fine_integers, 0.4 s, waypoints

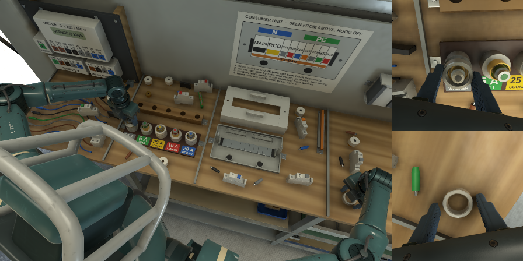R 530 -569 23, 9 -8 -99, -66 -75 0, 56. L 447 303 64, 0 -1 -100, -6 -100 1, 44. Base. Camera 58 -196 943, 45 23 -86, 44 -90 -1
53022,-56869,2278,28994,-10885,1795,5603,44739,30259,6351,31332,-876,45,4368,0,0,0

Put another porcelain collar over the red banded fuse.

52989,-56843,1788,28986,-10878,1801,459,44722,30256,5163,31340,-875,54,3406,-15,15,3
